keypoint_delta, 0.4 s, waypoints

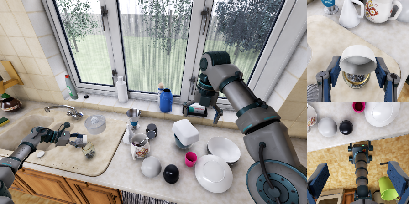R 181 367 409, 0 100 0, 93 0 -37, 96. L -416 679 559, 74 59 33, 40 1 -92, 58. Base. Camera 832, 0 58 82, 100 0 0

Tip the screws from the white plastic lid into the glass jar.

R500500500 L516489502496499509503499492 B500500500
